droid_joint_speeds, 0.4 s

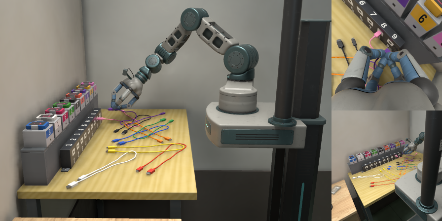R joints 101 -70 47 97 -41 6 67, 563 -232 77, 64 37 -67, 23 -93 -30, 9, tips 0 -18 157, 7 0 155, 0 10 159, -7 0 157. Torso joints 588. Base. Camera 267 1257 479, 5 -96 -27, -100 -5 0

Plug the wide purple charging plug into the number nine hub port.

[-0.14, 0.12, 0.27, -0.30, -0.12, 0.12, -0.04, 1.00, 0.000, -0.019, 0.013, 0.028, 0.000, 0.023, 0.000, 0.028, 0.024, -0.028, 0.000, 0.023, 0.001, 0.000, 0.000, 0.000]
